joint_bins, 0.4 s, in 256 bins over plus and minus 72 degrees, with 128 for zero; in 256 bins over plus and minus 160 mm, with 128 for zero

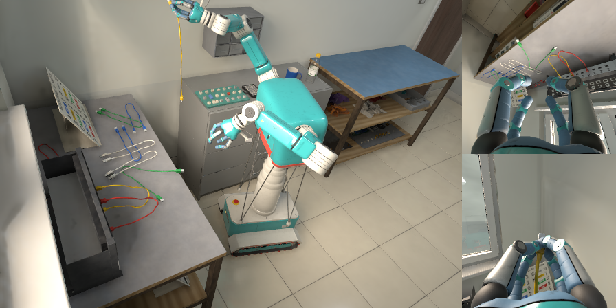R joints 147 50 -98 77 38 -70 -144, 606 -173 684, 93 -25 27, 0 -73 -68, 6, tips 0 -1 121, 7 0 123, 0 18 122, -12 0 122. L joints 131 93 -94 115 107 -69 -15, 479 298 323, 54 -21 -82, -30 86 -42, 36, tips 0 25 123, 25 0 123, 0 -25 123, -25 0 123. Torso joints 292. Base. Camera 768 1287 1164, -26 -71 -66, -96 22 14

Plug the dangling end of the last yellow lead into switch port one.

128 128 128 127 128 128 128 0 128 128 128 128 128 128 128 128 128 128 128 128 128 128 128 128 128 128 129 72 128 128 128 128 128 128 128 128 128 128 128 128 128 74 117 144
